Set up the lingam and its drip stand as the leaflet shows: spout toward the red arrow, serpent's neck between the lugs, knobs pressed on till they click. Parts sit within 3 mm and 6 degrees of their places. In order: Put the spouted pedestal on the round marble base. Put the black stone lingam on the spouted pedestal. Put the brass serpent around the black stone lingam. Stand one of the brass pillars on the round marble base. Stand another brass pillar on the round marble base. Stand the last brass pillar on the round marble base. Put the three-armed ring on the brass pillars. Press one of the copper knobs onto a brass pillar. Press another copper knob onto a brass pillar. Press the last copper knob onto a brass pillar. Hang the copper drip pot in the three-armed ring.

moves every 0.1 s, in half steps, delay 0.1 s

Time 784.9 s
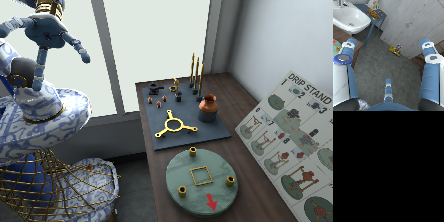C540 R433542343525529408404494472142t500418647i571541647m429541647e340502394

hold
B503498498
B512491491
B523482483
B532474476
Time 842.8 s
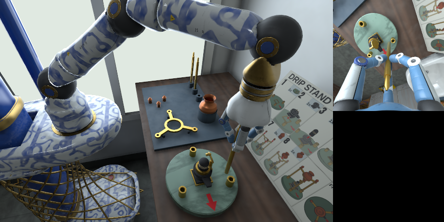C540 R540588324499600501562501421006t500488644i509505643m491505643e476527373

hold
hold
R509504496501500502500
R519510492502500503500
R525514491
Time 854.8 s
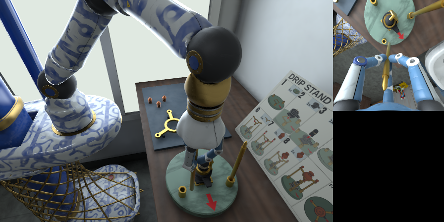C540 R513588312500600504547503412005t500487644i508504643m491505643e465515375

hold
hold
R490504507502502503500
R482510512503502505500
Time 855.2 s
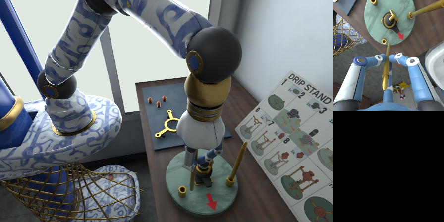C540 R513589313500600504547504412005t500487644i508504643m491505643e465515375

R480516513
R481516511
R486516507
R493516504
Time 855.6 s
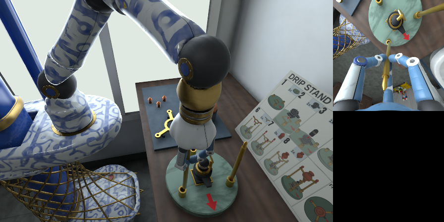C540 R509592315498600505546506411005t500487644i508504643m491505643e463514376

R499514503
R500510500
R499512498
R500520500
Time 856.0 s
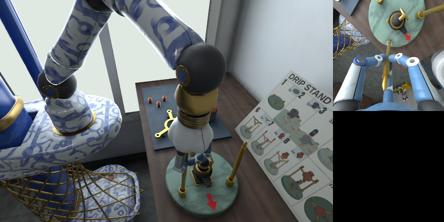C540 R508595315498600505546506411005t500487644i508504643m491505643e464514377

R500526500
R500528500
R500526500
R498520501
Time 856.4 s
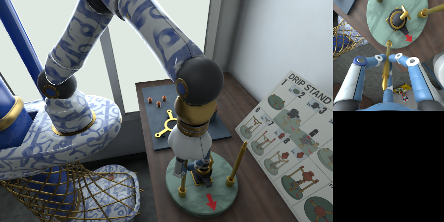C540 R508601315498600505546506411005t500487644i508504643m491505643e465515376

R498512501
Rt500520487i480485484m520485483
R500502500
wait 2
R500500500
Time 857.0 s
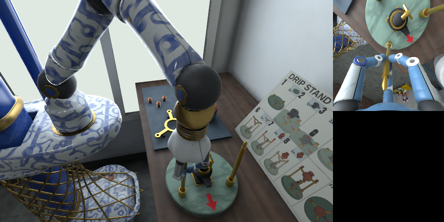C540 R508603316498600505546506411006t500487644i508504643m491505643e466516376

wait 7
Rt500520488i481486485m519486485
Rt500510495i491493494m509492494
Rt500499500i499500500m501500500
R500500500i501500500m499500500
Rt500499500i501501500m499501500
Rt500499500i502501500m499501500
Rt500498500m498501500
Rt500498499i502501499
hold
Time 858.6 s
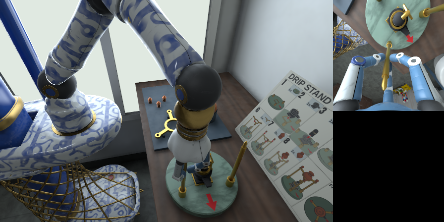C540 R508603316498600505546506411012t500483644i511506644m489506644e466516376

Rt500499501i505503501m496502501
Rt500497502i506504503m495503502
R500488500t500494502i508505503m492505502
R500472500i506504502
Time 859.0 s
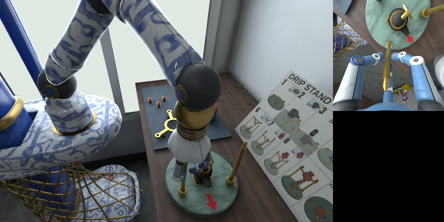C540 R508602316498600505546506411021t500480645i516509645m485509645e466516376

R500450500t500496501i505503501m495503501
R500428500500498500500
R503410508498494501500
R507398517498492501500
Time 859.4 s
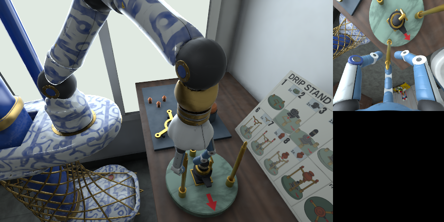C540 R508590316498600505547505412033t500476646i521512646m479512646e462513376

R513400534500492500500
R519410554500490500500
R527430576500490500500
R532452592500490500500
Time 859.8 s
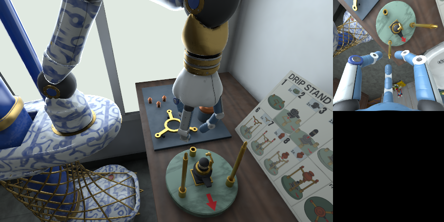C540 R512571324498600504553504415033t500476646i522512646m479512646e457509379

R535472599500490500500e491494540
R536488604500490500500e494498542
R537500605502488499500
R536508604502488499500
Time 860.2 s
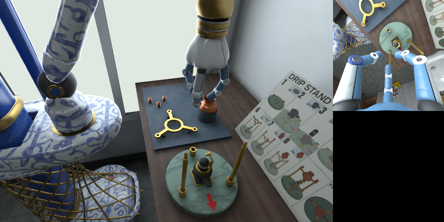C540 R520566348498600503560503420033t500476646i522512646m479512646e453507389

R534514605502488499500
R532518606500488500500
R529518605500488500500
R527518605502488499500
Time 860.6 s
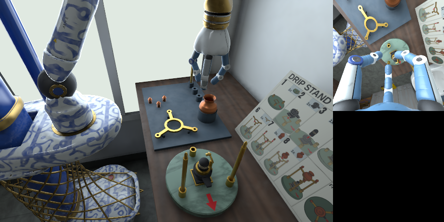C540 R527569367498600502566503425033t500476646i522512646m479512646e453507395

R523520607502488499500
R519520608499488498500
R516520607499488498500e500512543
R513522606502488499500e503516544
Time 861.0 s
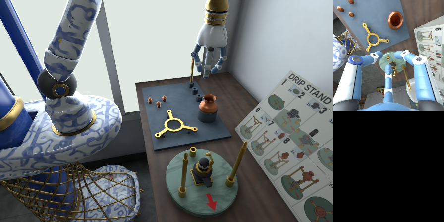C540 R532573389498600501572502431033t500476646i522512646m479512646e453509402

R510522609502490499500
R507522608500490500500
R505522608500488500500
R502524607502488499500
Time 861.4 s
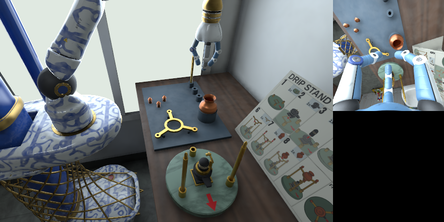C540 R535577412498600501577502437033t500476646i522512646m479512646e454513411

R497524608501488497500
R496524609501488497500
R496526609500490500500
R496526606500490500500
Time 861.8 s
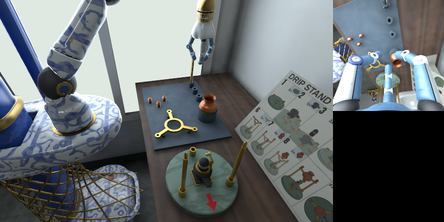C540 R535582435499600500583501444033t500476646i522512646m479512646e455518420

R495528604502490499500
R493530605502490499500
R495532597502490499500
R496534584502492499500
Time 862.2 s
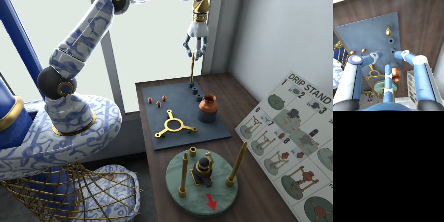C540 R534589457499600499586501450033t500476646i522512646m479512646e458526428

R497532560502494499500
R498526537
R499518517
hold
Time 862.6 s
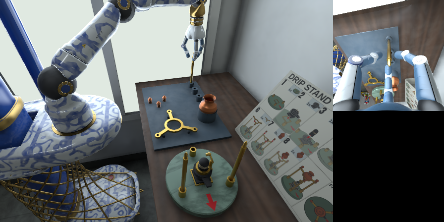C540 R534595468499600499588500453033t500476646i522512646m479512646e461534433

R500502500
hold
hold
R500510500t500503500i497499500m502499500
R502522499t500503499i496498499m503498499e495506511
